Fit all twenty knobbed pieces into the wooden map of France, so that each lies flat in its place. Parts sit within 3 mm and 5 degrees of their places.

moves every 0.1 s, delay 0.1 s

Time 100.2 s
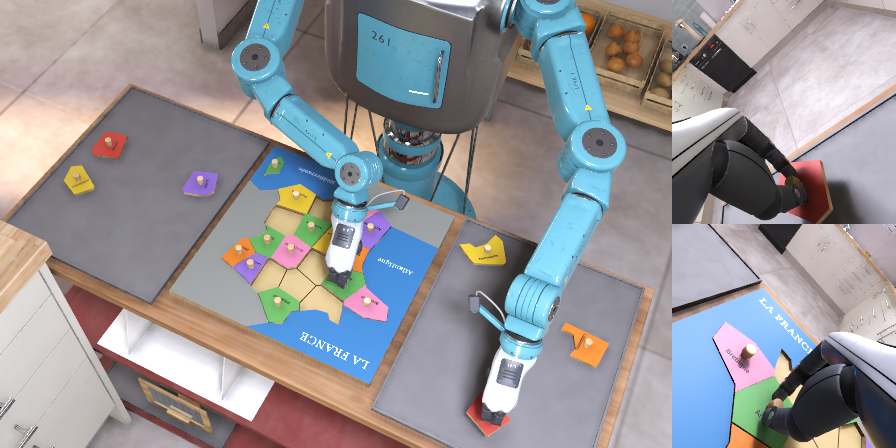C555 R507807441501600502464502407002t515534624i516557625m507544563e466745517 L567799373500600500529500596003t516467624i516443626m507456567e608737459

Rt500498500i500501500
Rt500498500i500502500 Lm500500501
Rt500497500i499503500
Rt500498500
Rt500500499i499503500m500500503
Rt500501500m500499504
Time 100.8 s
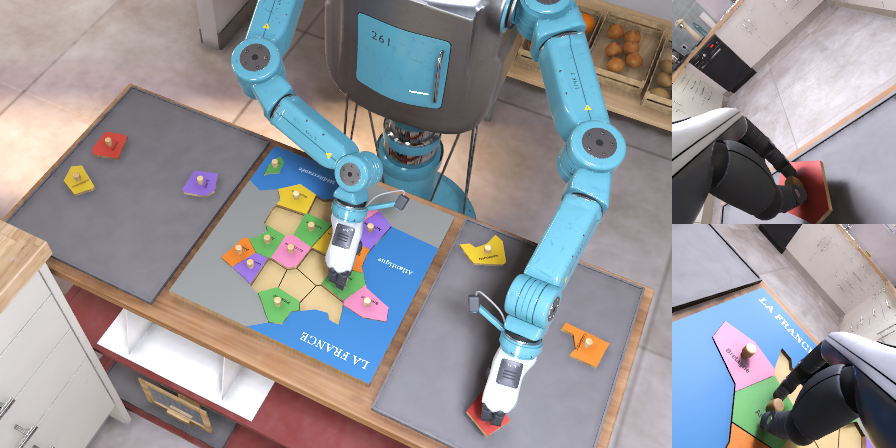C555 R507807441501600502464502407008t515530625i515561626m507544563e466746517 L567799373500600500529500596003t515467624i516443626m507456568e608738459

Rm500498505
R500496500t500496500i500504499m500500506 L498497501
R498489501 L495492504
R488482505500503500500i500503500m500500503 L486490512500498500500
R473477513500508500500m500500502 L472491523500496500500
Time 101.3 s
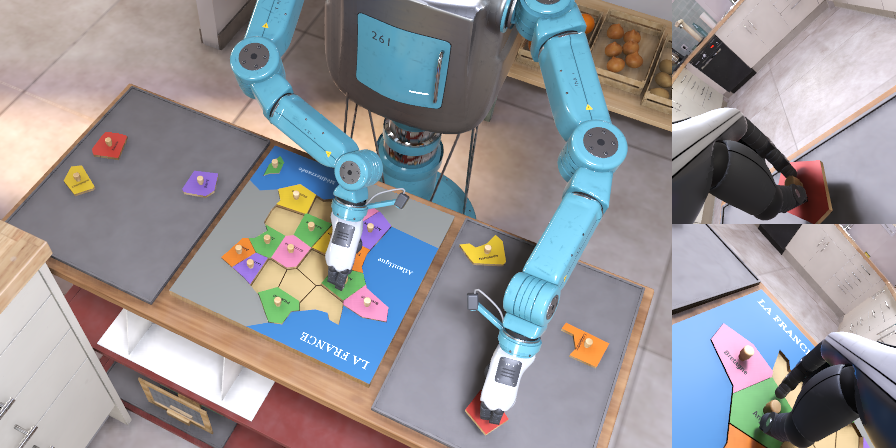C555 R507805441501600502464502407010t515529624i515565625m507543570e465745517 L566798374500600500529500596003t515467624i516443626m507456568e609737459

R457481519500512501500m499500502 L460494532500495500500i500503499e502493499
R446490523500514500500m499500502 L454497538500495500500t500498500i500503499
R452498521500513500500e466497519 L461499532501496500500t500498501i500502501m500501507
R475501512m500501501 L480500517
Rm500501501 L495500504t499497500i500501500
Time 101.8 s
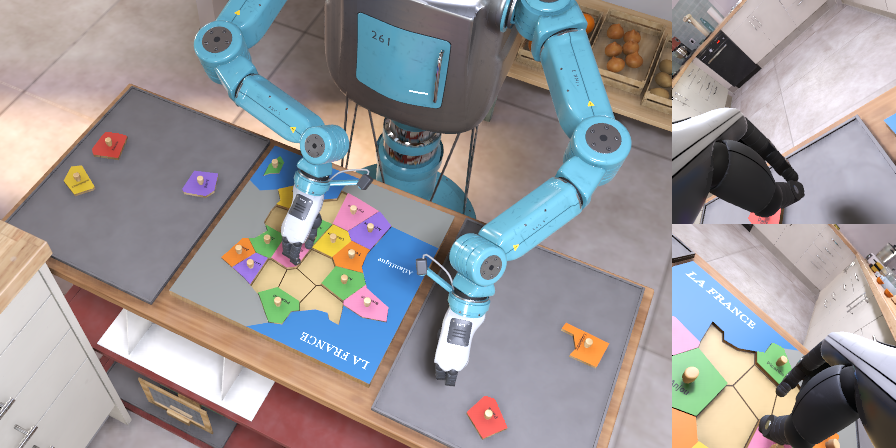C555 R485797450501600501446501416014t515527624i515567626m506543573e448742525 L547795390500600500521500598000t516463624i517448625m507456569e609735459

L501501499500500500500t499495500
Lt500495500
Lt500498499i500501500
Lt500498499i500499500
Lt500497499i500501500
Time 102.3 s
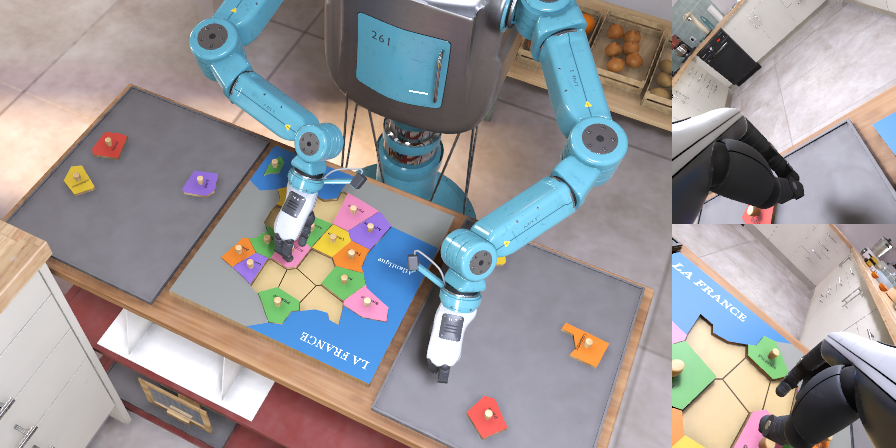C555 R484797451501600501445501416014t515527624i515567626m506544574e447741525 L546795391500600500520500598000t515462625i517450625m507457575e608735459

Lt501494499i501504499m500500498
R495500502500501500500 L502500498t500497499i500502499
R488500506500503500500 L506500496500502500500t500505500i499494501m500500499
R474500512500507500500 L514501491500504500500t500512500i498486501m500500501
R460500518500511500500 L522502486500505500500t500512500i498483501
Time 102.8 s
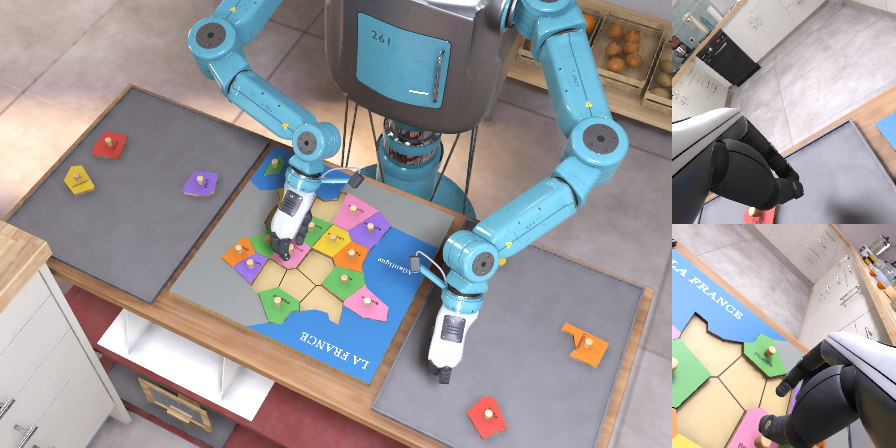C555 R482797452500600501443501418014t515527624i515567626m506544574e445742526 L547795390500600500522500598000t515462625i517450625m507457573e609735459

R449500522500514500500e471497525 L529503481500507500500i499487499
R444500525500515500500e470495528 L534503477500509500500i500494499
R442500526500516500500e471496531 L535504477500509501500
R441500527501516500500e474497531 L530505480500508501500
R441500526501516500500e477496531 L521505485499506500500
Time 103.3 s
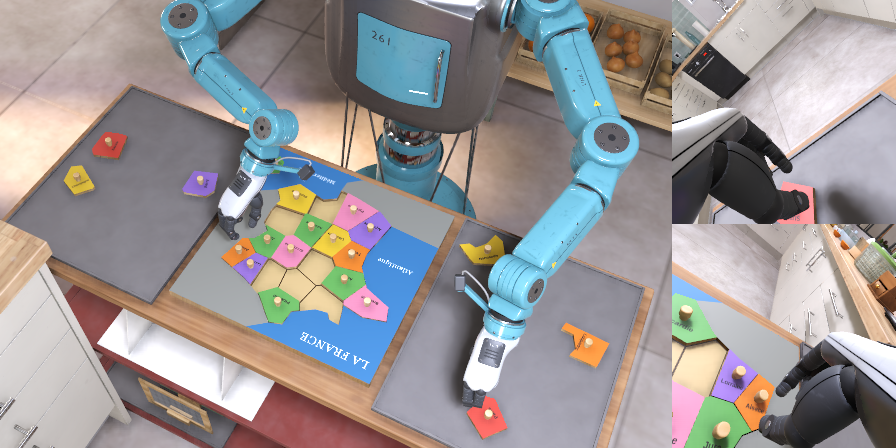C555 R455797464501600500425501434014t515527624i515567626m506544574e431741540 L562797380500600500535500594014t515474625i515433626m507457574e613735460

R441500526500516501500e480496531 L512504491499504500500
R441500526500516501500e483495530 L506503496
R441500526500516500500e485495529
R441500526500516500500e487495527
R440500527500516501500e489495525
